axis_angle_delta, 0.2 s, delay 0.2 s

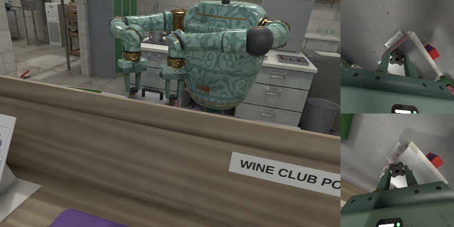R 466 -168 159, 0 0 -100, -97 25 0, 36. L 405 -1 159, 2 1 -100, 83 -56 1, 36. Base. Camera 1197 553 527, -74 -52 -42, -60 80 7

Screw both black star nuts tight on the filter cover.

right position: -0.1 -0.3 -0.2; rotation: 0.00 0.00 -1.00 52.7; gripper: 2.6
left position: -0.4 -0.3 -0.2; rotation: 0.01 0.01 -1.00 52.9; gripper: 2.7
base: 0.0 0.0 0.0
